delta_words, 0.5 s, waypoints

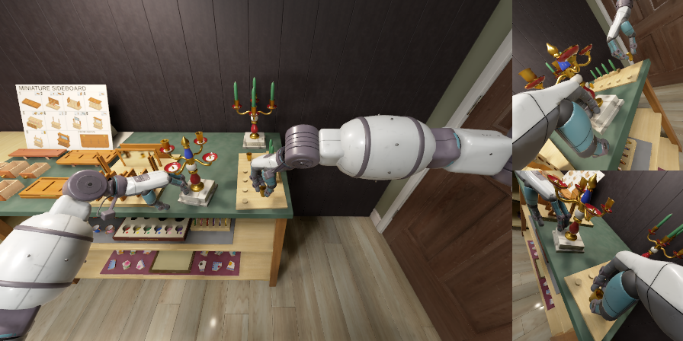R 25 468 470, 0 100 0, -58 0 82, 15, tips 21 38 153, 33 74 155, 9 73 154. L -295 516 472, 25 93 26, -69 36 -63, 61, tips 22 -17 153, 30 -99 155, 6 -99 155. Base. Head -24 40. Camera 559, 0 63 77, 100 0 0

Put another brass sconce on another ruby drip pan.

R left 58 up 92 away 14 ccw 15 close 15t501513497i499493498m500494498 L down 17 tipnear 2 tipleft 1 close 3t500501500i500500500m500507500 B500500500
